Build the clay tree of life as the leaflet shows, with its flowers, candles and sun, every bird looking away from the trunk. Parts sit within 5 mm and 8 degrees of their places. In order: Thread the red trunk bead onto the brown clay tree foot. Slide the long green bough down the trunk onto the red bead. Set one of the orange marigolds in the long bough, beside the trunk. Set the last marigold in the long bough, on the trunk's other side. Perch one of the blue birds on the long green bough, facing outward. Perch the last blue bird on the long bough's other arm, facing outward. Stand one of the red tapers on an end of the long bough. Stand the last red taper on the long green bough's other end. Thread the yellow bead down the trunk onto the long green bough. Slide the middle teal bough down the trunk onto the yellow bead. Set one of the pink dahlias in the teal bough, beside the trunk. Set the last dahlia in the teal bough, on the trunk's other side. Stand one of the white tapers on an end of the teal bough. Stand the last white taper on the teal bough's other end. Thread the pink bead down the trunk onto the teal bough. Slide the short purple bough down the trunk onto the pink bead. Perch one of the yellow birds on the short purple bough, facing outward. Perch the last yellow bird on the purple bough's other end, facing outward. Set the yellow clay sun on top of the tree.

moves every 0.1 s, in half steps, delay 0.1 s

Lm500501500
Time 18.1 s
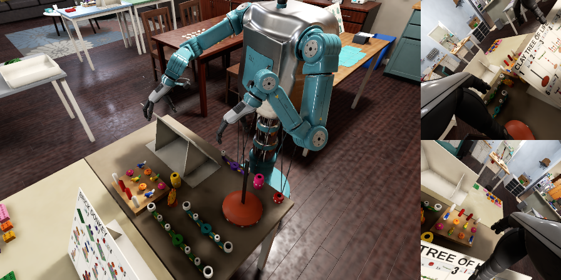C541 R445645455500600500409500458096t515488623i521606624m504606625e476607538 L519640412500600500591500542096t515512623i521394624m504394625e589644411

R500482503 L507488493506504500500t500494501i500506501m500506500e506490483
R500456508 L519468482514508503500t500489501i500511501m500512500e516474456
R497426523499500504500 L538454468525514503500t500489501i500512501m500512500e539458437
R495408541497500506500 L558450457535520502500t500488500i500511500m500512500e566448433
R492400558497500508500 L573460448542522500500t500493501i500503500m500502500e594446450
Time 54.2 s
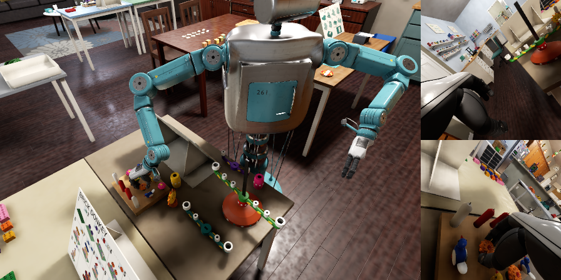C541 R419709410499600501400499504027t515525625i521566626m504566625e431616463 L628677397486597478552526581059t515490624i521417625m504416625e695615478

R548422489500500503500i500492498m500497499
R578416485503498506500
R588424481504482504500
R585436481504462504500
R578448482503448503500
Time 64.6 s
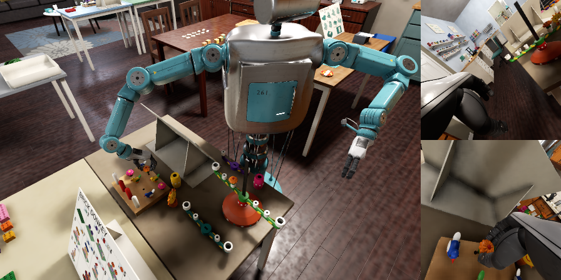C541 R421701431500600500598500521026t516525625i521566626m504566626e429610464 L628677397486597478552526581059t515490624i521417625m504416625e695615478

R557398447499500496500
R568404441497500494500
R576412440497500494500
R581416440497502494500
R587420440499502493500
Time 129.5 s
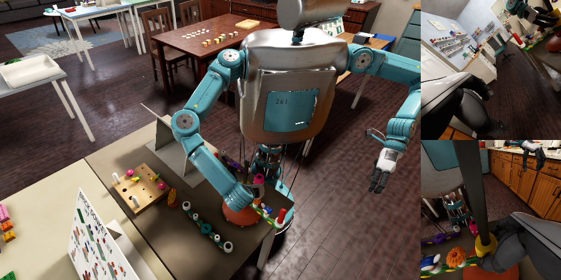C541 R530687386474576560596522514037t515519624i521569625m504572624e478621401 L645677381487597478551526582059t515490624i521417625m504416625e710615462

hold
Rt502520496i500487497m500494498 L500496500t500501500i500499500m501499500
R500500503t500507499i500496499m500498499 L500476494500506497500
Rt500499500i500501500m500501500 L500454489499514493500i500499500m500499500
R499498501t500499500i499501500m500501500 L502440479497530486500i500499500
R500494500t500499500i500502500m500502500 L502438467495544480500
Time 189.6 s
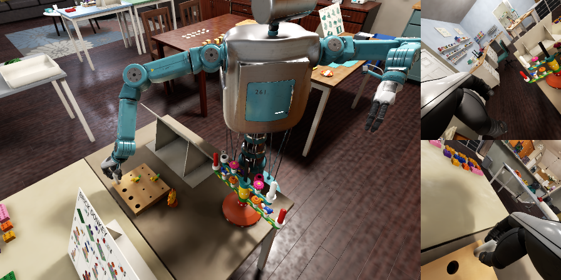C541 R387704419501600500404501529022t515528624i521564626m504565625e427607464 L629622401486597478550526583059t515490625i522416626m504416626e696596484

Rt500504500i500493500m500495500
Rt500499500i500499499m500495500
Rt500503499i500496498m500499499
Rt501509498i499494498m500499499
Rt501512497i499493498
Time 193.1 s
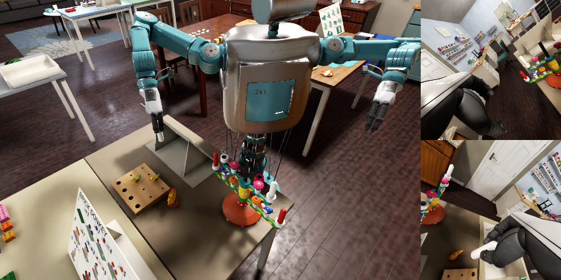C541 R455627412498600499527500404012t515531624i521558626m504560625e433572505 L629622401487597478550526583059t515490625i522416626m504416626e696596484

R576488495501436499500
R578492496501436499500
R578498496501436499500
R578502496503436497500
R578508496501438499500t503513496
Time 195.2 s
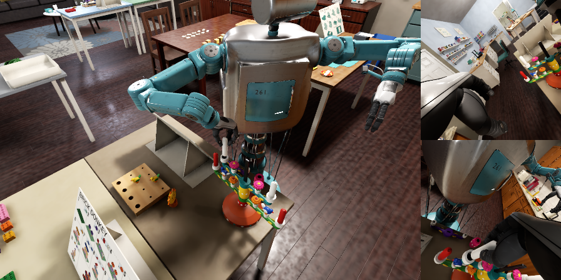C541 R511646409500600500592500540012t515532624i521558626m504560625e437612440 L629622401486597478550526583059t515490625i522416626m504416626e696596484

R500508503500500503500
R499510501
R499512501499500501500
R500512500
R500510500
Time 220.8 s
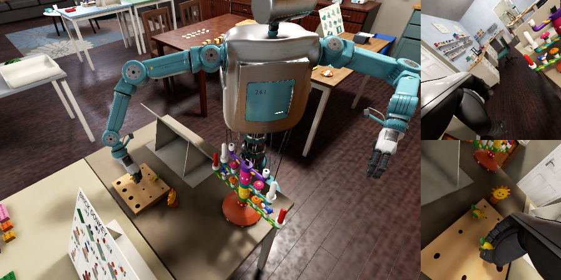C541 R409705421488598512568517429015t515533625i521563626m504562625e425602469 L630650377486596477550527583059t515490624i522416625m504416625e691612467

R570414474500472500500
R578420471500468500500
R585426470501468499500
R589432468501468499500
R592436468501468499500
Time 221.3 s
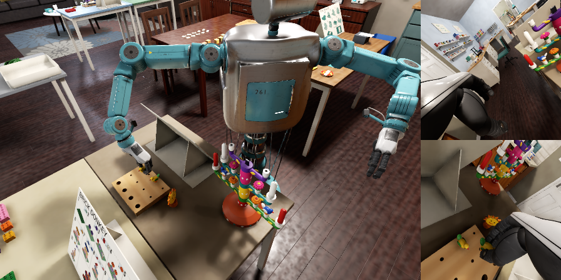C541 R427683414484598509583518448015t515533625i521563626m504562625e424590476 L630650377486596477550527583059t515490624i522416625m504416625e691612467

R594436467500468500500
R595438466499470499500
R595440466500470497500
R595440466501468499500
R595442466500468500500
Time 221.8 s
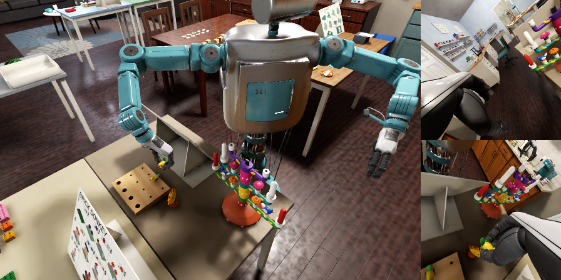C541 R452666405483598504595518474015t515533625i521563626m504562625e425592472 L630650377486596477550527583059t515490624i522416625m504416625e691612467

R598444466500470500500
R598444466501470499500
R598444466501470499500
R597444464500470500500
R599446464500470500500
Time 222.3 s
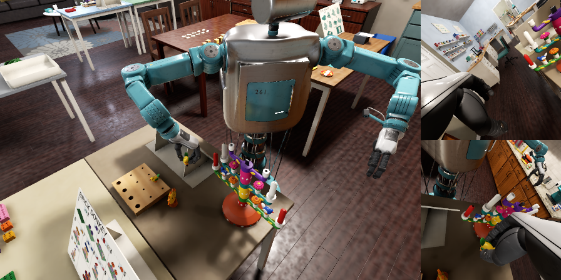C541 R478651395482598500598518502015t515533625i521563626m504562625e429604453 L630650377486596477550527583059t515490624i522416625m504416625e691612467

R599446464500468500500
R599448464500468500500
R599450464500470500500
R601452466500470500500
R601454466499468499500
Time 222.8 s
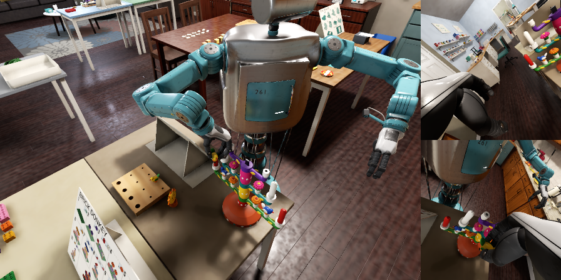C541 R504637385483598495594518529015t515533625i521563626m504562625e447610427 L630650377486596477550527583059t515490624i522416625m504416625e691612467

R602456464499468499500e595464429
R602460464500468500500e600452439
R602470464500468500500e602454450
R596486467500470500500e598456463
R570510474499482499500
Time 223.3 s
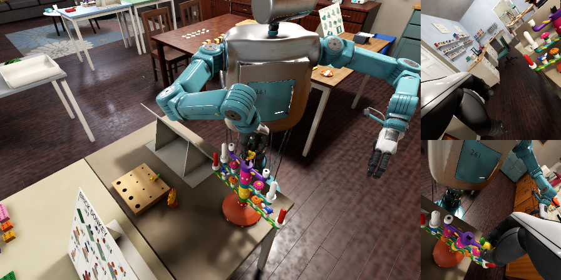C541 R531626375485598491581517556015t515533625i521563626m504562625e473600408 L630650377486596477550527583059t515490624i522416625m504416625e691612467

R543526483
R518524493499498499500
R506510497
hold
hold
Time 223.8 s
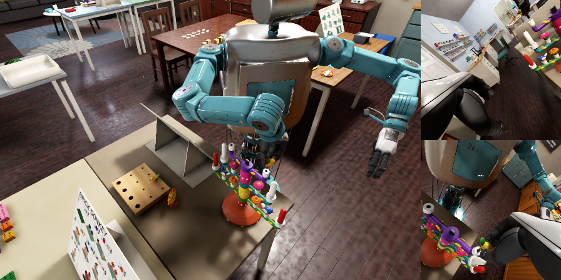C541 R541630371487599489576517563015t515533625i521563626m504562625e484599405 L630650377486596477550527583059t515490624i522416625m504416625e691612467

hold
R497502500497502500500
R497504500493502499500
R499506501493502499500
R499508501493500499500
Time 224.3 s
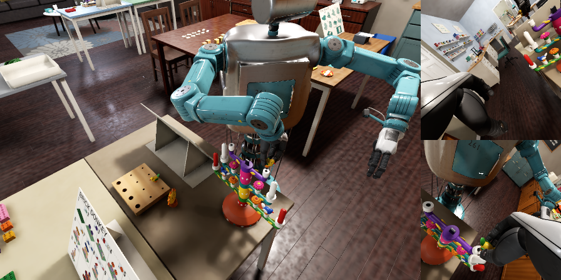C541 R541630371487598486577519561015t515533625i521563626m504562625e482599405 L630650377486596477550527583059t515490624i522416625m504416625e691612467

R500510500
R500510500
R500510500
R500510500
R500510500
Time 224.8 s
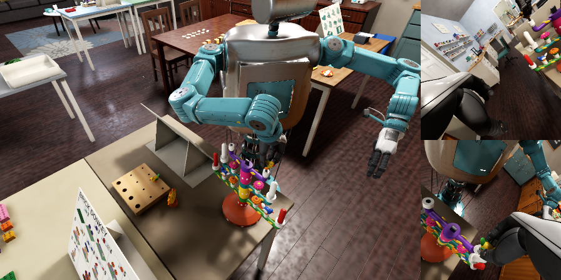C541 R541633371487598484577520561015t515533625i521563626m504562625e481601406 L630650377486596477550527583059t515490624i522416625m504416625e691612467

R500510500
R500510500
R500510500
R500510500
R500508500
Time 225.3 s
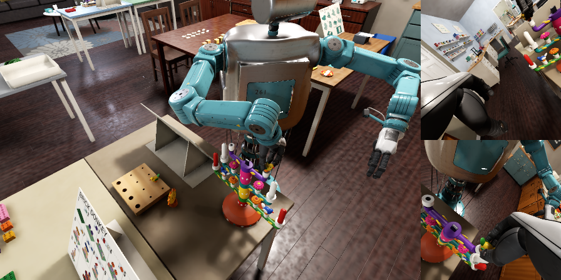C541 R541636371487598484577520561015t515533625i521563626m504562625e481602406 L630650377486596477550527583059t515490624i522416625m504416625e691612467

hold
R500502500
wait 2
Rt500503499i500498499m500499500
R499498499t500501500i500499500
R499496499t500499500i500501500m500501500
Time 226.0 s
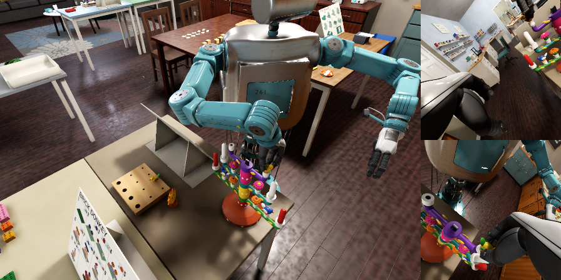C541 R541637371487598484577520561015t515532625i521563626m504563625e480603406 L630650377486596477550527583059t515490624i522416625m504416625e691612467

R500494500t500499500i500501500
R501488501t500498500i500502500m500502500
R501484501t500498500i500503500m500503500
R500488500t500494500i500506500m500506500
Rt500489500i500509500m500510500
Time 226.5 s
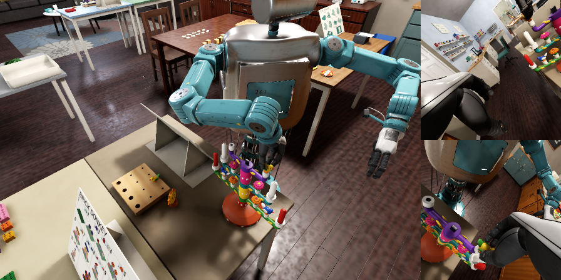C541 R541634371488598483577520561021t515530625i521566626m504566625e481602406 L630650377486596477550527583059t515490624i522416625m504416625e691612467

Rm500507500
R500500500
Rt500498500
R500494500
R499472501t500499500i500501500m500501500
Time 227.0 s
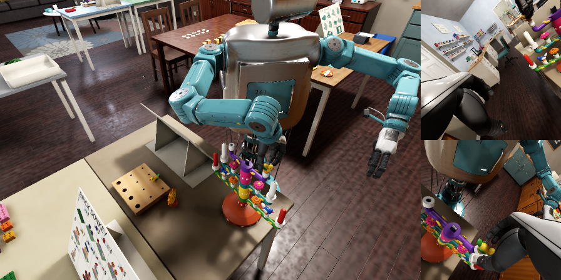C541 R541634371487598484577520561039t515519625i521574626m504574625e481601406 L630650377486596477550527583059t515490624i522416625m504416625e691612467

R493450504500504500500
R465452515500518500500e457474511
R433474529500534500500e421494525
R413504537503540500500e398514541
R409526539503540500500
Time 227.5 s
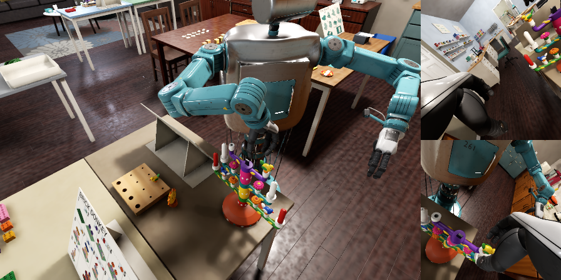C541 R532625375485598486586520547041t515519625i521575626m504574625e472598408 L630650377486596477550527583059t515490624i522416625m504416625e691612467

R409540539503540500500
R409544539503538500500
R408548540503536497500
R409550539501534499500
R409552539503534500500
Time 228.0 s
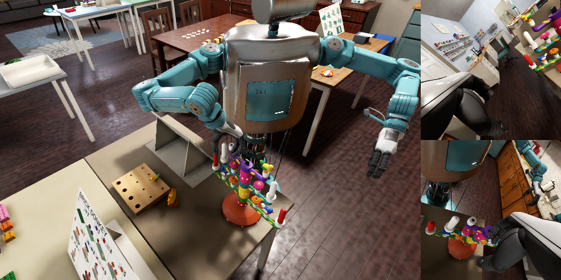C541 R507636386482598493597519515041t515519625i521575626m504574625e446604426 L630650377486596477550527583059t515490624i522416625m504416625e691612467

R409554539503534500500
R409556539503534500500
R411556537501534499500
R411556537501534499500
R412558539501532499500
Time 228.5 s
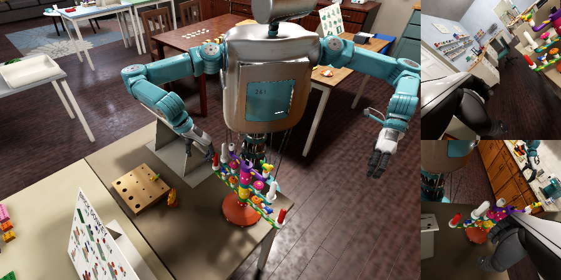C541 R484651397482598501597518484041t515519625i521575626m504574625e429602453 L630650377486596477550527583059t515490624i522416625m504416625e691612467

R412560539501532499500
R411560537501532499500
R412562536500532500500
R413564537500532500500e498472549
R413566537501532499500e500482540
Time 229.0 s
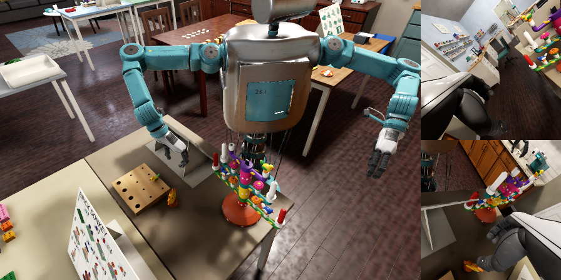C541 R460667408484598507588518457041t515519625i521575626m504574625e424591474 L630650377486596477550527583059t515490624i522416625m504416625e691612467

R415566536501532499500
R418570536500532500500
R420574536500530500500
R426578530500526500500
R436582526500520500500
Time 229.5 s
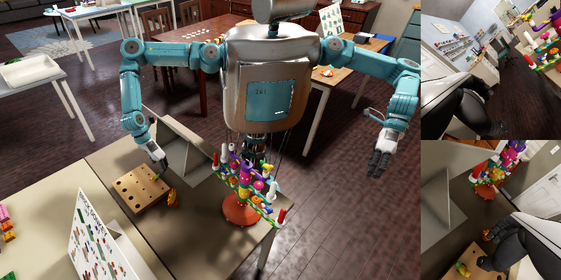C541 R439685418488599512573517433041t515519625i521575626m504574625e425588481 L630650377486596477550527583059t515490624i522416625m504416625e691612467

R457574519501510501500
R476558510
R491532503
hold
hold
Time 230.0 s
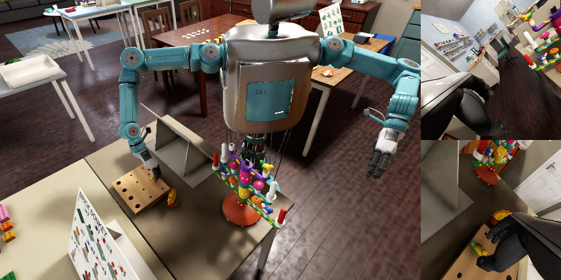C541 R430700421488598513568518429041t515519625i521575626m504574625e424595476 L630650377486596477550527583059t515490624i522416625m504416625e691612467

hold
R500500500
hold
R500508500t500507500i500493500m500495500
R501524501
R501538501t500506500i500493500m500495500
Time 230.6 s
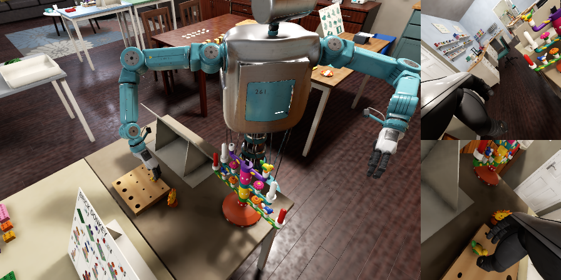C541 R430700421488598513568518429041t515519625i521575626m504574625e424595476 L630650377486596477550527583059t515490624i522416625m504416625e691612467

R501546501500502500500t500506500i500493500m500495500
R501540501t500505500i500493500m500495500
R500528500t500506500i500493500m500495500
R500514500t500505500i500493500m500495500
R500506500i500499500m500495500
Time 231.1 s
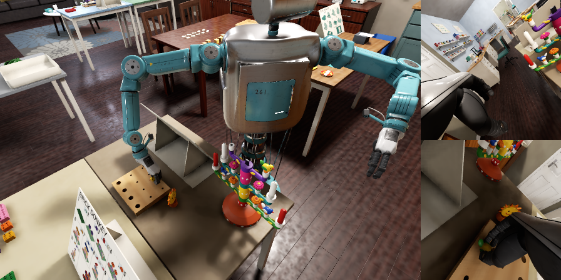C541 R431710421488598513568518428019t515530625i521562626m504565625e425600471 L630650377486596477550527583059t515490624i522416625m504416625e691612467

R499502501t500500499i500500499m500494500
Rt500504499i500494499m500499500
Rt501508498i500492498m500499499
hold
hold
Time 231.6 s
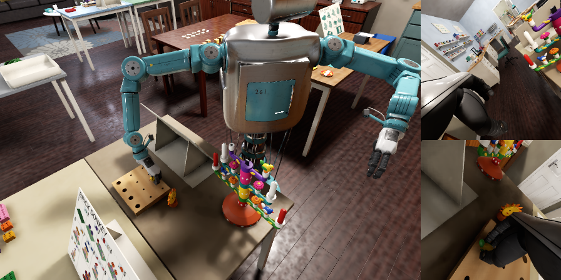C541 R431711421488598513568518428015t515531625i521559626m504561626e425601470 L630650377486596477550527583059t515490624i522416625m504416625e691612467

hold
R500472500
R503438500
R513408496499508499500
R524392493499518499500
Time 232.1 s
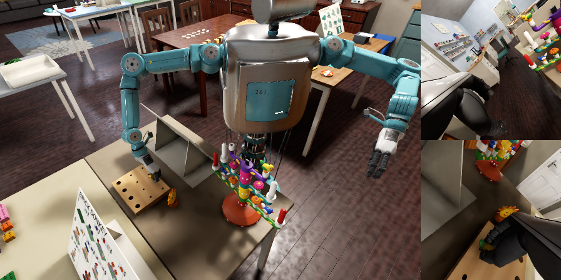C541 R431705421488598513567518428015t515531625i521559626m504562625e424597474 L630650377486596477550527583059t515490624i522416625m504416625e691612467

R531386492500524500500
R537386492501526499500
R543390489501530499500e514438543
R547392488501532499500e518436536
R550394488501532499500e520438528
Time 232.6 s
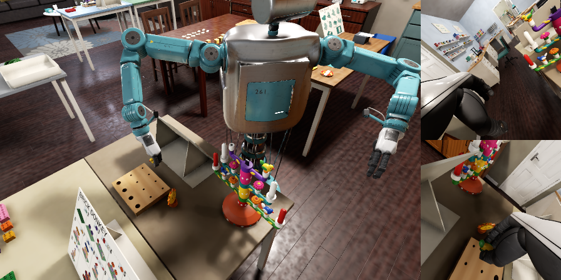C541 R439676419491598515551517416015t515531625i521558626m504562625e426580487 L630650377486596477550527583059t515490624i522416625m504416625e691612467

R552396488500532497500
R557398486499534499500
R560402486500536500500
R562406486501536499500
R564410485500538497500
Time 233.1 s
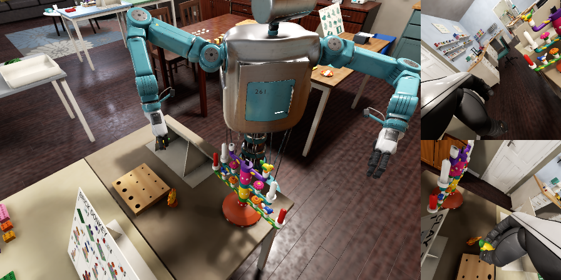C541 R454648416495598517524517404015t515531625i521558626m504562625e432564493 L630650377486596477550527583059t515490624i522416625m504416625e691612467

R568414484500540497500
R571418484499540499500e516468473
R575424482499542499500e519460459
R578428480500544497500e530446445
R582436478500546497500e549430435
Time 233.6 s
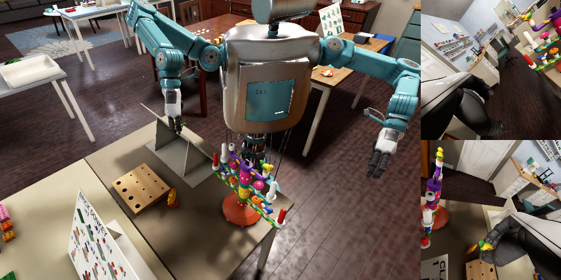C541 R472626412501599517489517402014t515531625i521558626m504562625e437555488 L630650377486596477550527583059t515490624i522416625m504416625e691612467

R586446480499548499500e557432427
R592460480499548499500e560442416
R594476478499550499500e569450407
R594498475500550497500e580460399
R594518478500550497500e582478392
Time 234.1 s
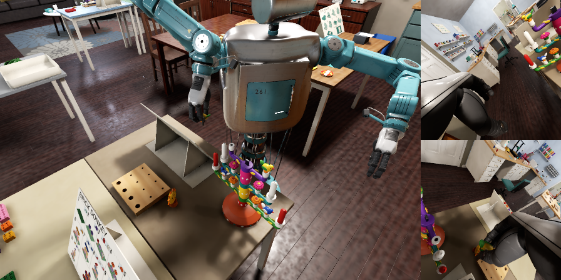C541 R493614407508599515452517414014t515531625i521558626m504562625e452538467 L630650377486596477550527583059t515490624i522416625m504416625e691612467

R585544481500544497500e563510379
R569564485499534499500e537550369
R544568491499520499500e515562393
R523560495e505550431
R508536500e499528467
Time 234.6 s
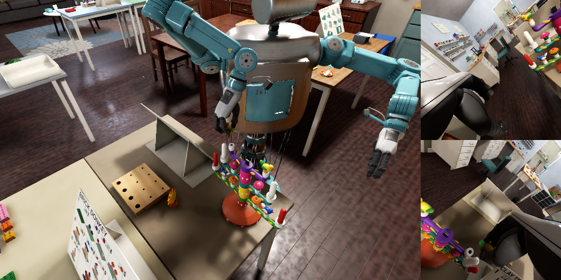C541 R515625401513599511423517439015t515531625i521558626m504562625e467543436 L630650377486596477550527583059t515490624i522416625m504416625e691612467

hold
hold
hold
Ri499495499m501498499
R501500499501500499500
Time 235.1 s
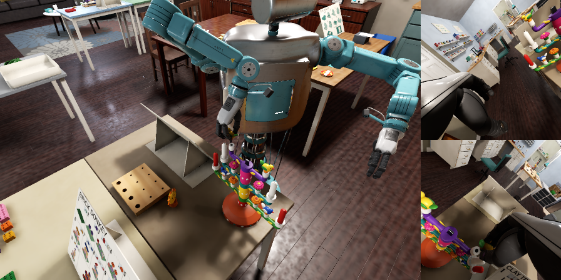C541 R516630401513599511423517439015t515531625i521558626m504562625e467546432 L630650377486596477550527583059t515490624i522416625m504416625e691612467

R500502497506504494500e487516493
R500506494511510492500e478532483
R499508496513510493500e479536481
R501510496511510494500e483534483
R501512499509508494500e486530486
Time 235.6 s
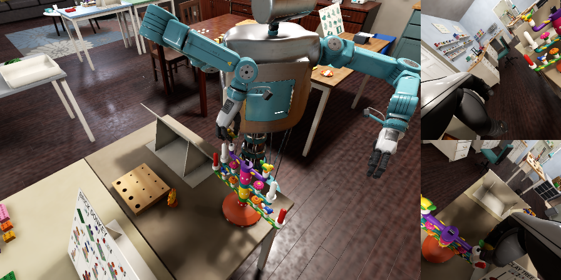C541 R516630401519597516421525444015t515531625i521559626m505561625e463551430 L630650377486596477550527583059t515490624i522416625m504416625e691612467

R501512499
R499510499501502499500
R500510500501500499500
R500510500
R500510500
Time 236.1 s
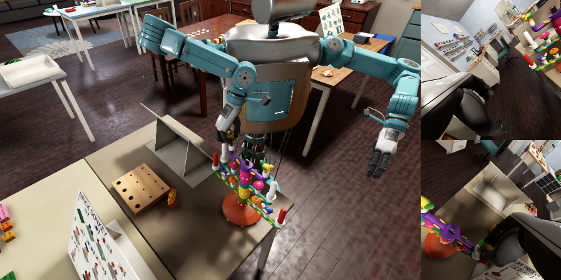C541 R516633400522596520419529448015t515531625i521559626m505561625e462556427 L630650377486596477550527583059t515490624i522416625m504416625e691612467

R500508500
R500508500
R500510500
R500510500
R500508500
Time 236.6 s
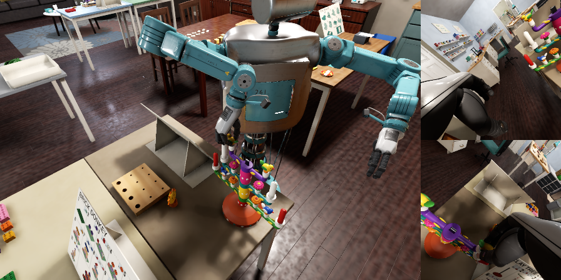C541 R516636400522595520420529448015t515531625i521559626m505561625e462556426 L630650377486596477550527583059t515490624i522416625m504416625e691612467

hold
R500502500
hold
hold
R500500500t501505499i500497499
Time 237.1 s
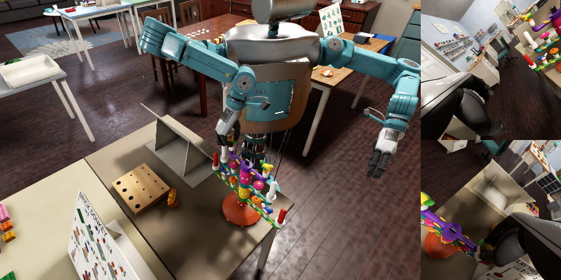C541 R516637400522595520420529448015t515530625i521559626m505561625e462557426 L630650377486596477550527583059t515490624i522416625m504416625e691612467

R500498500t500502500i500499500m500499500
Rt500499500i500501500m500501500
R500496500t500499500i500501500m500502500
R500488500t500498500i500502500m500502500
R500482500t500498500i500503500m500503500
R500486500t500495499i500507499m500506500
Rt500491499i500513499m500511500
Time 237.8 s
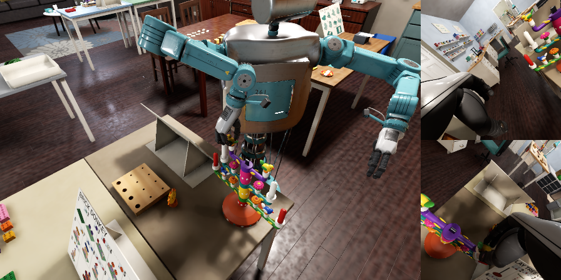C541 R516635400522595520420529448020t515528625i521561627m505564625e462556427 L630650377486596477550527583059t515490624i522416625m504416625e691612467

R500500500
Rt500496500m500504500
hold
R500496500t501501500i500499500m500499500
R500472500501496501500
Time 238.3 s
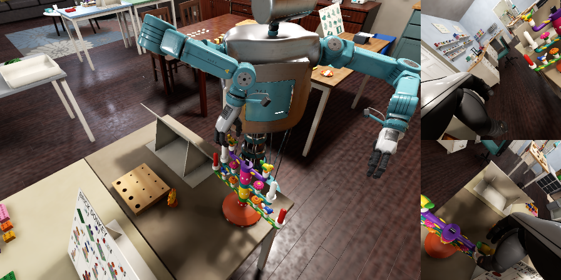C541 R516634400522595520420529448039t514520624i521574626m504574625e462556427 L630650377486596477550527583059t515490624i522416625m504416625e691612467

R497446497500488503500e490486518
R486436489497468503500e471494528
R472442480496446501500
R455462474493436499500
R444484471492432497500
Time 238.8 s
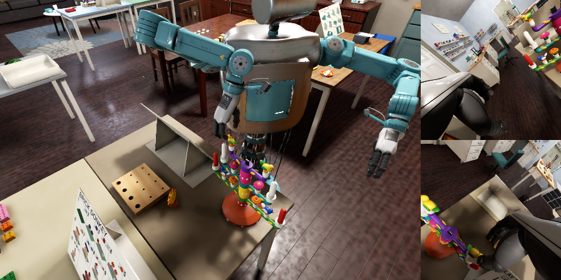C541 R513622398516596523433528431037t515521624i521573626m504573625e456554433 L630650377486596477550527583059t515490624i522416625m504416625e691612467

R437504473493432496500
R434516473493432496500
R432530477493434499500
R431538481493436501500
R432546485493438504500
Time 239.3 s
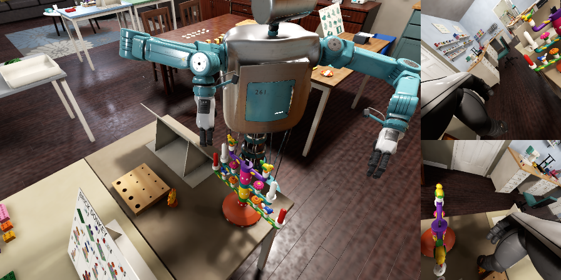C541 R496623391506597523486523404037t515521624i521573626m504573625e437570447 L630650377486596477550527583059t515490624i522416625m504416625e691612467

R435552488491438506500
R438558494490440507500
R439562498489442508500
R442568501486442511500
R445574504483444511500
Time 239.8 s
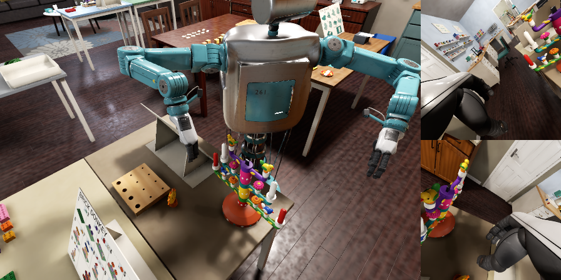C541 R479637389490599514538516409037t515521624i521573626m504573625e427588460 L630650377486596477550527583059t515490624i522416625m504416625e691612467

R448578507482446510500
R450580509480448511500e491548551
R453584512479450510500e498544549
R456588515477450508500e501548550
R460592517476452504500e504546544
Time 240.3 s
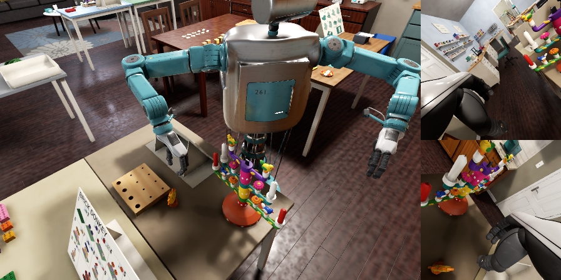C541 R465658390480597489576508435037t515521624i521573626m504573625e425602473 L630650377486596477550527583059t515490624i522416625m504416625e691612467

R463598519476456504500e504532535
R469600520477458503500e504524521
R474598517479462501500
R483584511486476500500
R490566507493490501500
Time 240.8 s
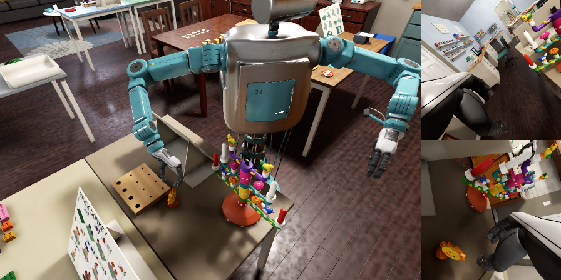C541 R457681393486593465594501465037t515521624i521573626m504573625e426611481 L630650377486596477550527583059t515490624i522416625m504416625e691612467

R497536503
hold
hold
hold
R499516501t500505500i500494500m500495500
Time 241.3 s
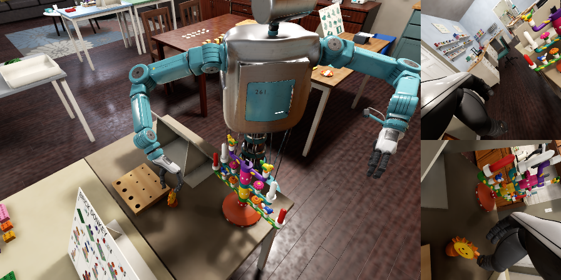C541 R455692394489591460596500472037t515521624i521573626m504573625e427615480 L630650377486596477550527583059t515490624i522416625m504416625e691612467

R497534503
R494544503i500494500m500495500
R494544503t500504500i500494500m500495500
R499542501499502501500t500504500i500494500m500495500e511530500
R500536500t500504500i500494500m500495500e509522497
